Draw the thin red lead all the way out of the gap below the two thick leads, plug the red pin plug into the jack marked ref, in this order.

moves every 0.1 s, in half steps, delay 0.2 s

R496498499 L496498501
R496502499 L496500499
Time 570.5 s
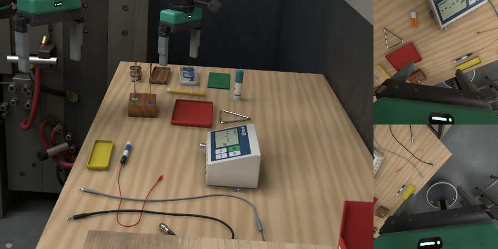C521 R440583529500600500437500422110e360541483 L500608633500600500438500422110e452537712

R498510501e502514501 L498510499e503510495
R498524501e503528503 L498522499e503524495
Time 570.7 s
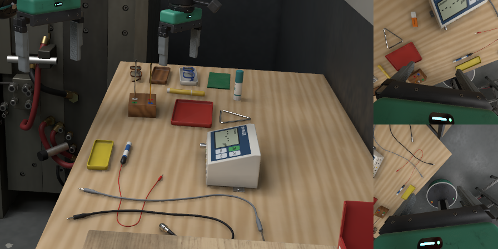C521 R440583529500600500437499422110e360541483 L500608633500600500438500422110e452537712

R498536499e502540501 L498534501e503536495
R498544499e502546499 L498542501e503540495
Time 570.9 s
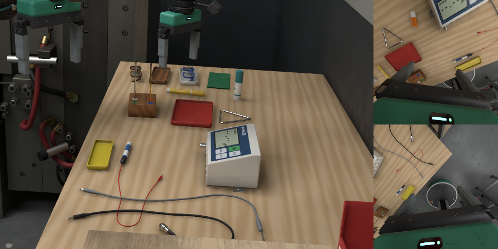C521 R440585529500600500437500422110e360542483 L500610633500600500438500422110e452537712

R496554499e504552499 L496554501e505544494
R496548501e504550499 L496548499e505544494
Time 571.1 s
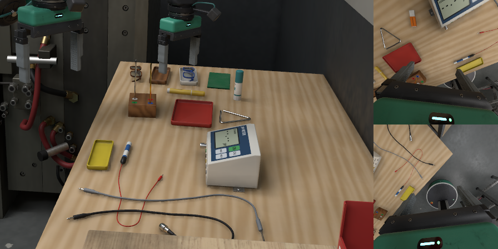C521 R440590529500600500437499422110e360546483 L500614633500600500438500422110e452541712

R496540501e502544501 L498540499e503540495
R496538501e502544501 L498538501e503540495
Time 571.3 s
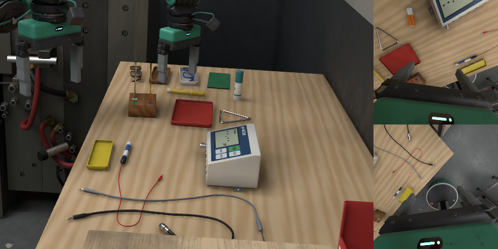C521 R440596529499600500437499422110e360552483 L500620633500600500438500422110e452546712

R498540499e502544501 L496540501e503540495
R498538499e502542501 L496536501e503540495
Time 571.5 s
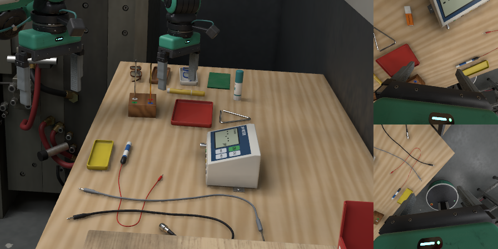C521 R440599529500600500437499422110e360556483 L500623633500600500438500422110e452551712

R498538499e502542501 L496536499e503540495
R496538501e502544501 L498538499e503540495
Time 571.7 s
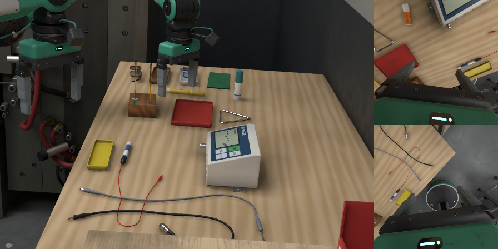C521 R440605529500600500437499422110e360561483 L500629633500600500438500422110e452555712

R496542501e502546501 L498542501e503540495
R498540499e502544501 L498540501e503542495
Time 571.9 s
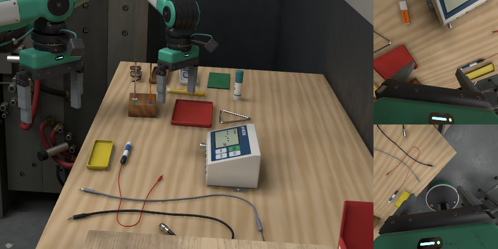C521 R440609529500600500437499422110e360565483 L500633633500600500438500422110e452560712

R498540499e502544501 L498538501e503542497
R496538501e502544501 L496538501e503540495
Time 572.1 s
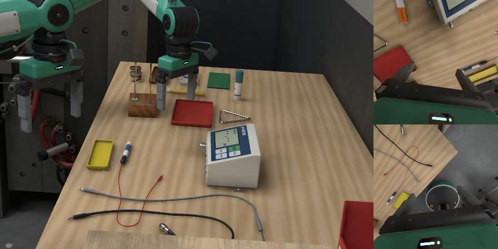C521 R440614529500600500437499422110e360570483 L500638633500600500438500422110e452564712

R496540501e502544501 L496538499e503540495
R498536499e503542503 L496534499e501540496
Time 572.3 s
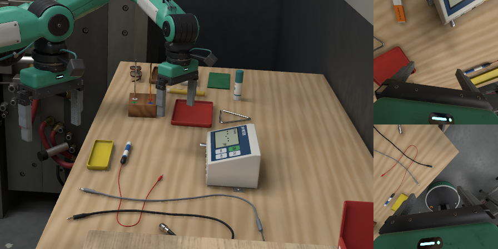C521 R440617529500600500437499422110e360574483 L500641633500600500438500422110e452569712

R498526499e503536503 L498526501e501536496
R498512501e503522503 L498512501e501520496
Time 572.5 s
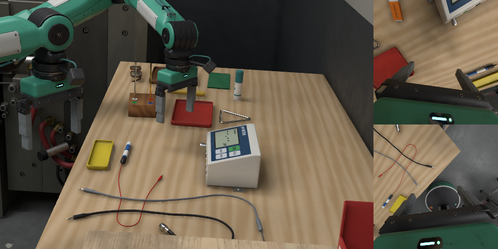C521 R440621529500600500437499422110e360579483 L500646633500600500438500422110e452574712

hold
hold
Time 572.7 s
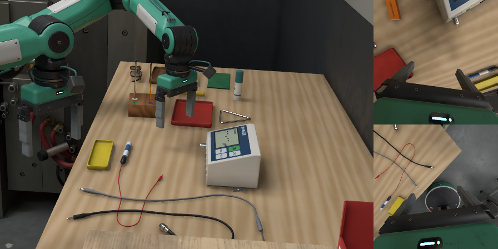C521 R440625529499600500437499422110e360582483 L500649633500600500438500422110e452578712

hold
R498502499
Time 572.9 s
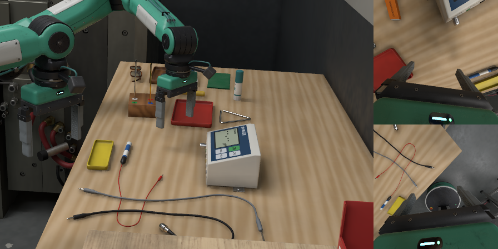C521 R440625529500600500437499422110e360583483 L500649633500600500438500422110e452579712

hold
L497500497499496498460
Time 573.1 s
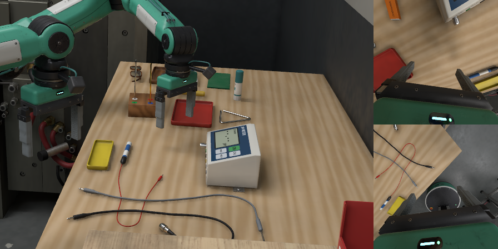C521 R440625529500600500437499422110e360583483 L500649633500600500438500422110e452578712

L497500490499492498460
L496498480501482498460
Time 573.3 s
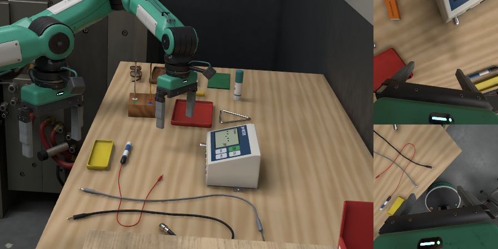C521 R440625529500600500437499422110e360583483 L500649633500600500438500422110e452578712

L495498468503472495460
L494498460503466495462
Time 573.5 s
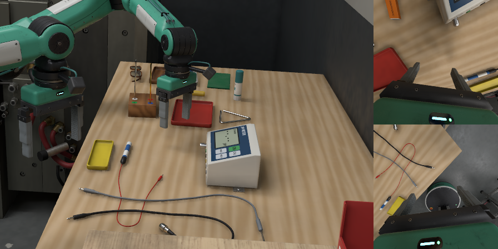C521 R440625529500600500437499422110e360583483 L500650632501600500440500420083e452578711

L495498456502462493500
L495498456500460494500
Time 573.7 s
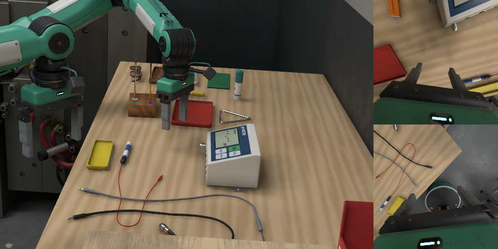C521 R440625529500600500437499422110e360583483 L499650628503600501451503413070e453575708

L493498456500460494500
L494498458500462494500
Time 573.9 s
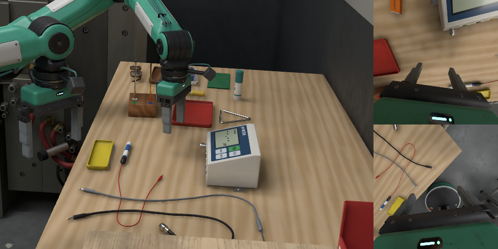C521 R440625529500600500437499422110e360583483 L499650623505600503464504407060e454570702

L494498458502462493500
L494498458503462495500
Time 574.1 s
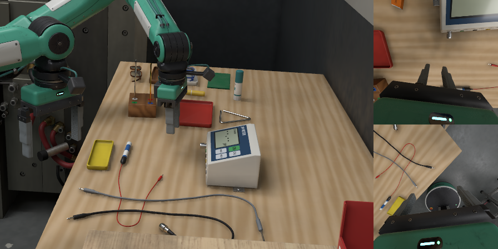C521 R440625529500600500437499422110e360583483 L499650618507600504479505402032e455567697

L494498458501462496500
L496498457500462494500e511488447
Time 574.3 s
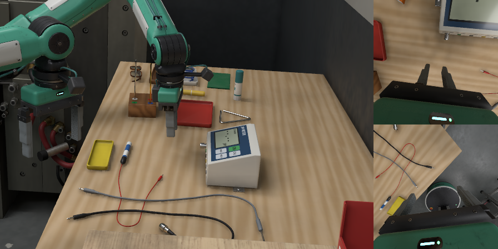C521 R440625529500600500437499422110e360583483 L498650614508599506493507400032e456563691

L495498456500462494500e520506456
L494498458502462493500e527520463
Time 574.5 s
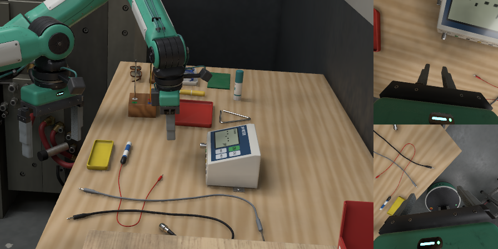C521 R440625529500600500437499422110e360583483 L498650609509599508507507401032e456560685

L494498458502462493500e530526466
L494498458502462493500e523518460
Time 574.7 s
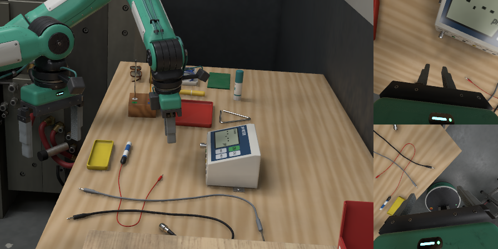C521 R440625529500600500437499422110e360583483 L498650605510599509521507403032e458560680

L494498458500460494500e522516456
L493498456500460494500e519514453
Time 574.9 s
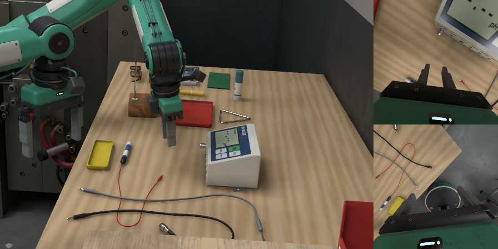C521 R440625529500600500437499422110e360583483 L497650600511599512535507407032e461562677

L494498458502462493500e520518454
L492498459502462493500e517516451
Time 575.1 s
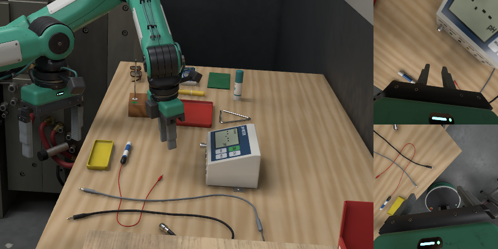C521 R440625529500600500437499422110e360583483 L497650596511598514549507413032e463564673

L493498456500462494500e514510448
L493498456500462494500e514516448
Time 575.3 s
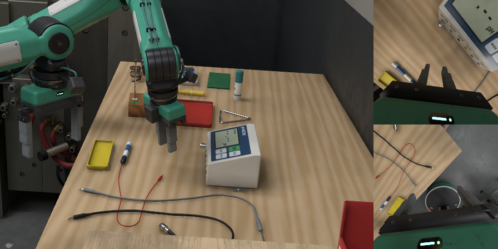C521 R440625529500600500437499422110e360583483 L496650591511598516561506421032e464565668

L492498459503462495500e512514448
L494500458503462495500e506506442
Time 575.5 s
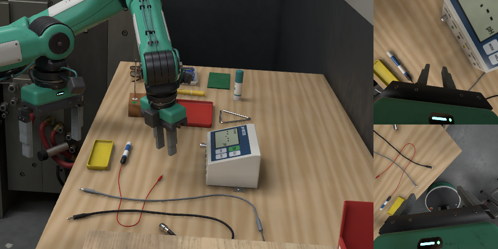C521 R440625529500600500437499422110e360583483 L496650586511598518572505430032e466566663

L493498456502462493500e504504443
L492498459502462493500e514528454
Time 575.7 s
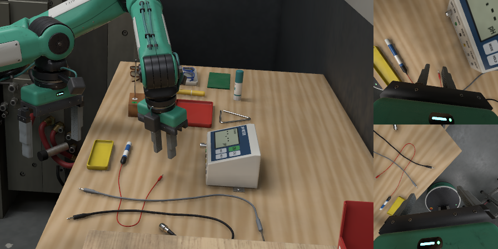C521 R440625529500600500437499422110e360583483 L495650582510597521581504442032e467568658

L492498461500464494500e523550466
L495500470501472496500e524552474
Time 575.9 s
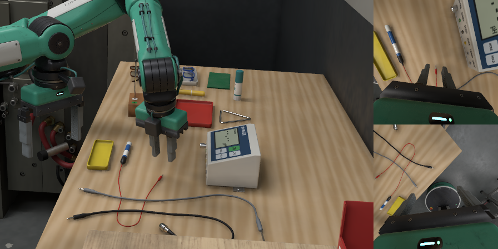C521 R440625529500600500437499422110e360583483 L495650577509597523589503454032e467568652

L497498482501482496500e516534483
L497498490499490498500e509520489
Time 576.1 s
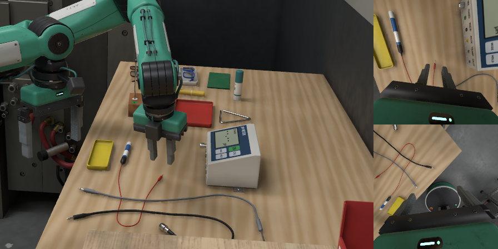C521 R440625529500600500437499422110e360583483 L494650574508597524593501463032e469572649

Le504512493
L497498497
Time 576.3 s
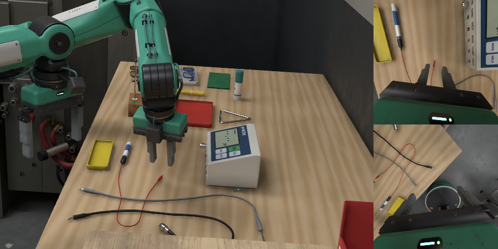C521 R440625529500600500437499422110e360583483 L494650572508597525596500471032e471576647

hold
hold
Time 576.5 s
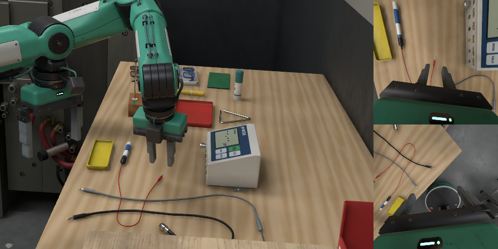C521 R440625529500600500437499422110e360583483 L494650571507597525596500472032e471577647

hold
hold
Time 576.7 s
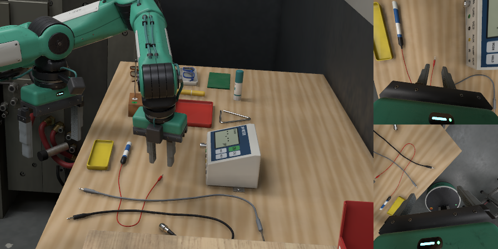C521 R440625529500600500437499422110e360583483 L494650571507597525596500472032e471577647

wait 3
L496496501
L494496502
hold
hold
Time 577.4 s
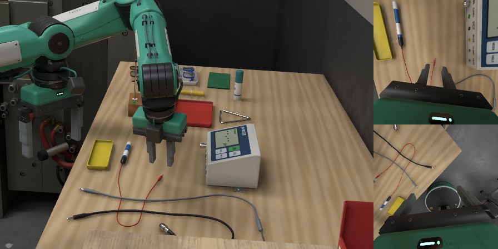C521 R440625529500600500437499422110e360583483 L494650571507597525596500472032e471577647

hold
L497516503500500500490
L496534507
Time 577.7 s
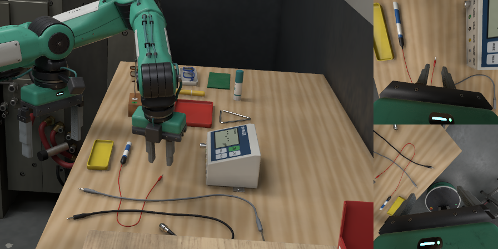C521 R440625529500600500437499422110e360583483 L493650571507597525596500472032e471577647

L494540508
L496534507e510522497
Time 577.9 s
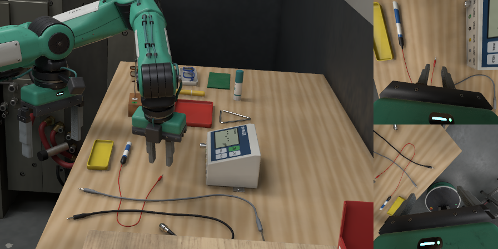C521 R440625529500600500437499422110e360583483 L493651571507597525596500472022e471577647

L497528503e509522495
L496522501
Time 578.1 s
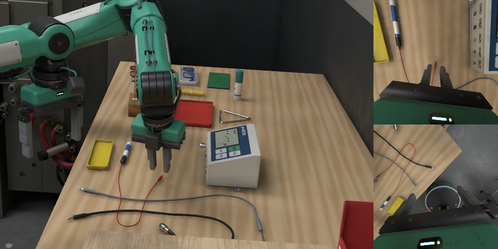C521 R440625529500600500437499422110e360583483 L493655572507597525596500472022e472579647

L498512501
L498504501
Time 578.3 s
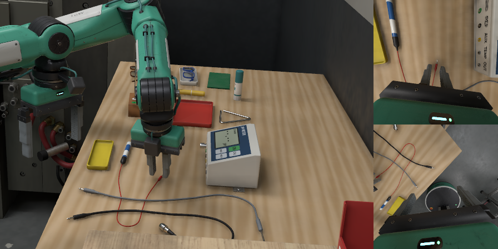C521 R440625529500600500437499422110e360583483 L493658573507597525596500472022e473581648

hold
hold
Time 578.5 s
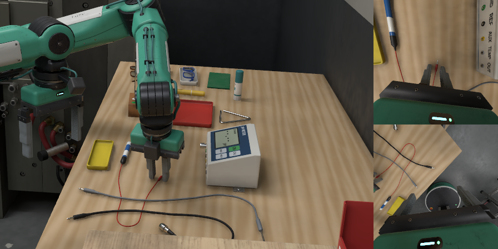C521 R440625529500600500437499422110e360583483 L493661573507597525596500472022e473582647

hold
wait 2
L498498501499500498478
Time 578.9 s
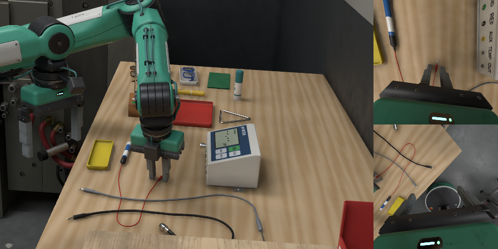C521 R440625529500600500437499422110e360583483 L493661573507597525596500472022e473582647

hold
hold
hold
